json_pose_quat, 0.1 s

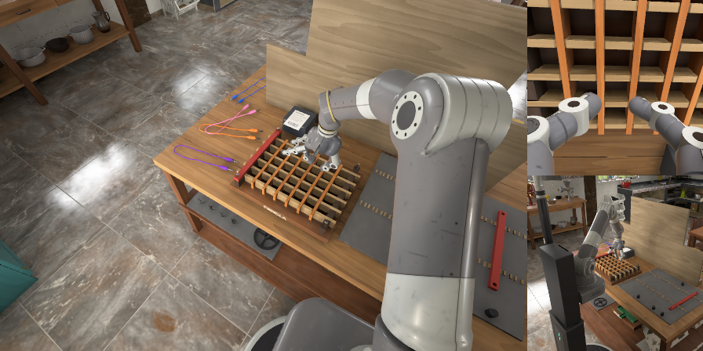R 615 306 142, 7 3 -100, 9 100 4, 28, tips 0 -27 176, 30 122 160, 0 25 178, -30 120 161. Base. Camera 4 192 872, 52 28 -81, 48 -88 0
{"arm": {"position": [0.615, 0.306, 0.142], "rotation": [0.034, 0.046, 0.998, 0.019], "gripper": 0.028, "thumb": [0.000, -0.027, 0.176], "index": [0.030, 0.122, 0.160], "middle": [0.000, 0.025, 0.178], "ring": [-0.030, 0.120, 0.161]}, "base": [0.000, 0.000, 0.000]}

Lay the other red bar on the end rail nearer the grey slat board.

{"arm": {"position": [0.620, 0.253, 0.142], "rotation": [0.031, 0.046, 0.998, 0.017], "index": [0.030, 0.125, 0.156], "middle": [0.000, 0.025, 0.177], "ring": [-0.030, 0.125, 0.156]}}
